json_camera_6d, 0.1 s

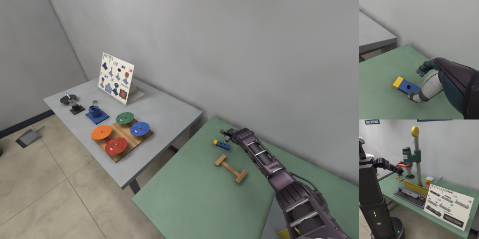R 249 111 786, -28 59 76, 47 -61 64, 50, tips 12 8 104, 20 71 105, 5 70 105, -8 34 56, -18 33 51. Base. Camera 668, 0 -72 -69
{"arm": {"position": [0.249, 0.111, 0.786], "rotation": [-0.839, -0.533, 0.108, 0.469, -0.609, 0.640], "gripper": 0.050, "thumb": [0.012, 0.008, 0.104], "index": [0.020, 0.071, 0.105], "middle": [0.005, 0.070, 0.105], "ring": [-0.008, 0.034, 0.056], "little": [-0.018, 0.033, 0.051]}, "base": [0.000, 0.000, 0.000]}

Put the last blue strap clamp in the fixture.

{"arm": {"position": [0.246, 0.116, 0.791], "rotation": [-0.839, -0.533, 0.108, 0.469, -0.609, 0.640], "gripper": 0.046, "thumb": [0.012, 0.012, 0.104], "index": [0.020, 0.069, 0.105], "middle": [0.005, 0.068, 0.105], "ring": [-0.008, 0.034, 0.055], "little": [-0.018, 0.033, 0.050]}, "base": [0.000, 0.000, 0.001]}
